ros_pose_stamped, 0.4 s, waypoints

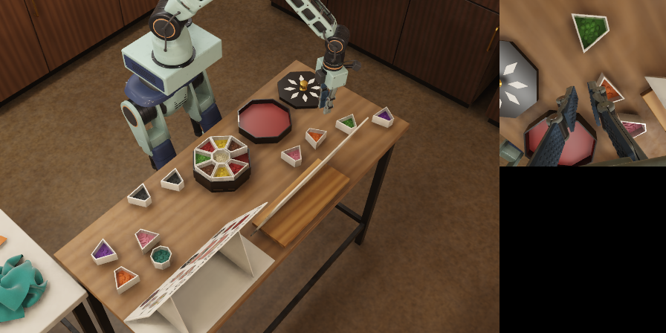R 505 237 118, -1 -1 -100, 92 -38 -1, 20. Base. Camera 1196 -950 1479, -41 47 -78, 75 66 1
pose: {position: {x: 0.5053, y: 0.2373, z: 0.1183}, orientation: {x: 0.831, y: 0.556, z: -0.009, w: 0.000}}
gripper: {position: 0.0200}
base: {forward: 0.0000, left: 0.0000, turn_left: 0.000}

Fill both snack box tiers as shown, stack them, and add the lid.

pose: {position: {x: 0.5453, y: 0.3024, z: 0.0825}, orientation: {x: 0.820, y: 0.572, z: -0.004, w: -0.003}}
